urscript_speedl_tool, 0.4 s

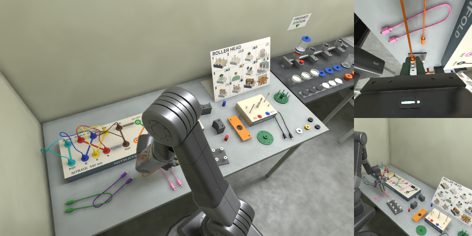R 42 907 442, 51 85 14, -29 1 96, 14. Base. Camera 1009, 4 80 60, 100 -5 0

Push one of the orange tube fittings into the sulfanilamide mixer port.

speedl(in_tool([-0.051, -0.008, -0.142, 0.01, 0.71, -0.09]), a=5)
rq_move(255)
set_base([0.000, 0.000, 0.000])
